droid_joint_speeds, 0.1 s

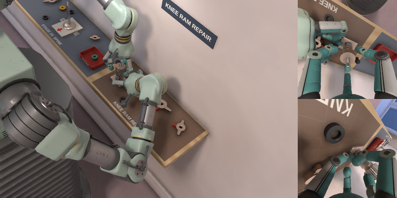R joints 33 24 -33 103 99 -98 -9, 481 -42 830, 9 69 -72, 8 72 69, 17, tips 0 11 140, 16 10 109, -16 9 109. L joints 101 9 -112 92 124 -82 69, 480 -6 900, 0 0 -100, -83 56 0, 52, tips 0 33 146, 30 -17 146, -29 -17 146. Torso joints 350. Base. Camera -84 -648 1814, 48 40 -79, 75 -65 12

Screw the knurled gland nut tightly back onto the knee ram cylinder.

[0.00, 0.00, 0.00, 0.00, 0.00, 0.00, 0.00, 0.77, 0.000, 0.000, 0.000, 0.000, 0.000, 0.000, 0.000, 0.000, 0.000, 0.23, -0.12, -0.39, -0.03, 0.21, 0.46, 1.84, 0.63, 0.000, 0.000, 0.000, 0.000, 0.000, 0.000, 0.000, 0.000, 0.000, 0.000, 0.000, 0.000, 0.00]
